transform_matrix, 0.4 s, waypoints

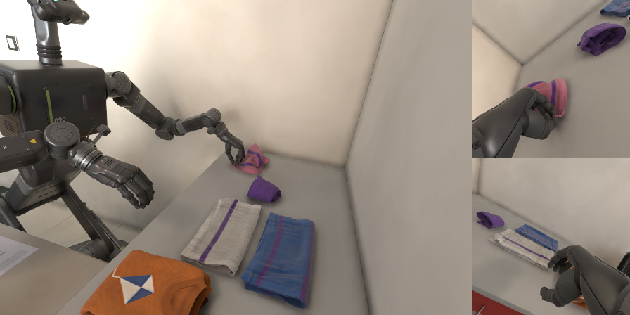R 505 -111 923, 30 26 -92, 93 12 33, 40, tips 15 19 124, 21 74 125, 4 74 125, -13 75 122, -28 76 110. L 501 448 820, 8 2 -100, -94 -34 -8, 0, tips 17 -44 122, 21 -60 125, 3 -57 124, -13 -55 122, -28 -56 109. Base. Camera 954 -517 1304, -38 83 -40, 89 45 9
right matrix: -0.200 0.934 0.295 0.505 0.958 0.125 0.256 -0.111 0.203 0.334 -0.920 0.923; gripper: 0.040; thumb: 0.015 0.019 0.124; index: 0.021 0.074 0.125; middle: 0.004 0.074 0.125; ring: -0.013 0.075 0.122; little: -0.028 0.076 0.110
left matrix: 0.340 -0.938 0.075 0.501 -0.941 -0.339 0.023 0.448 0.004 -0.078 -0.997 0.820; gripper: 0.000; thumb: 0.017 -0.044 0.122; index: 0.021 -0.060 0.125; middle: 0.003 -0.057 0.124; ring: -0.013 -0.055 0.122; little: -0.028 -0.056 0.109
base: 0.000 0.000 0.000

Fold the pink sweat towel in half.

right matrix: -0.201 0.933 0.297 0.505 0.960 0.127 0.250 -0.112 0.196 0.336 -0.921 0.925; gripper: 0.039; thumb: 0.015 0.020 0.124
left matrix: 0.336 -0.939 0.071 0.502 -0.942 -0.335 0.024 0.452 0.001 -0.075 -0.997 0.836; thumb: 0.018 -0.060 0.115; index: 0.020 -0.047 0.121; middle: 0.004 -0.054 0.123
base: 0.001 0.000 0.000
